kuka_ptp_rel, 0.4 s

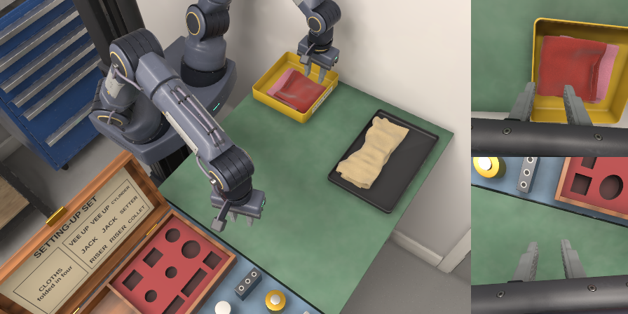R joints -25 42 -45 71 9 73 58, 559 -261 182, 0 0 -100, -94 -34 0, 30. L joints -10 21 -14 103 -17 60 -83, 426 259 132, -7 0 -100, -100 0 7, 37. Torso joints 525. Camera 889 -548 1091, -41 38 -83, 78 62 -10

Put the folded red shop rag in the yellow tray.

L: PTP_REL {A1 -3.60, A2 2.25, A3 1.89, A4 -8.34, A5 0.55, A6 5.88, A7 3.38}
